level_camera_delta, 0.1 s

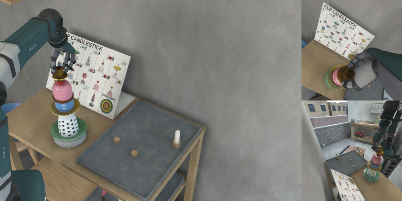R -318 767 1096, -33 93 -16, 58 34 74, 38, tips 15 21 125, 24 73 125, 6 75 125. Base. Camera 1121, 2 64 77, 100 -3 0

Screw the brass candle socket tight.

R497500501492444484499t500500500i500501500m500498500 B500500500
